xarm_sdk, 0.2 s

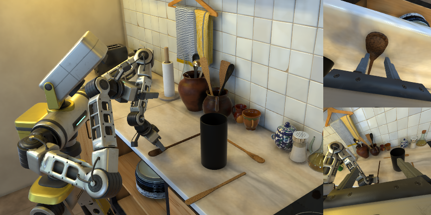R 365 35 406, 44 82 -37, 85 -51 -12, 110. L 342 256 19, 37 34 -86, -71 70 -2, 43. Camera 706 -995 863, -24 87 -44, 97 23 -7
right.set_servo_cartesian([364.6, 34.6, 406.3, -162.2, -67.4, 42.5])
right.set_gripper_position(850)
left.set_servo_cartesian([341.9, 256.4, 18.7, -178.6, 30.1, -133.9])
left.set_gripper_position(330)

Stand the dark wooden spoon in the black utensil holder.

right.set_servo_cartesian([366.5, 34.7, 406.3, -162.0, -67.3, 42.3])
left.set_servo_cartesian([339.6, 254.8, 18.9, -180.1, 28.1, -135.3])
left.set_gripper_position(337)
